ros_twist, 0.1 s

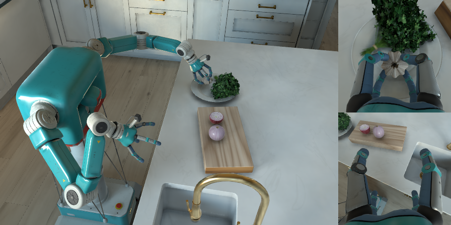R 462 -262 214, 69 32 -65, -12 -83 -55, 126, tips 0 -73 123, 72 0 124, 0 73 123, -73 0 123. L 635 398 66, 63 -10 -77, 42 -79 45, 45, tips 0 25 122, 25 0 122, 0 -33 123, -32 0 123. Camera 704 -1046 1105, -14 73 -67, 98 19 -1

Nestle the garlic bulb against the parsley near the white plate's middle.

right_twist: {linear: {x: 0.000, y: 0.000, z: 0.000}, angular: {x: 0.00, y: 0.00, z: 0.00}}
right_gripper: {position: 0.126}
right_thumb: {thumb_x: 0.000, thumb_y: 0.000, thumb_z: 0.000}
right_index: {index_x: 0.000, index_y: 0.000, index_z: 0.000}
right_middle: {middle_x: 0.000, middle_y: 0.000, middle_z: 0.000}
right_ring: {ring_x: 0.000, ring_y: 0.000, ring_z: 0.000}
left_twist: {linear: {x: 0.009, y: -0.001, z: -0.064}, angular: {x: 0.00, y: 0.00, z: -0.04}}
left_gripper: {position: 0.030}
left_thumb: {thumb_x: 0.000, thumb_y: 0.000, thumb_z: 0.000}
left_index: {index_x: -0.001, index_y: 0.010, index_z: -0.002}
left_middle: {middle_x: 0.000, middle_y: 0.000, middle_z: 0.000}
left_ring: {ring_x: 0.000, ring_y: 0.010, ring_z: 0.005}
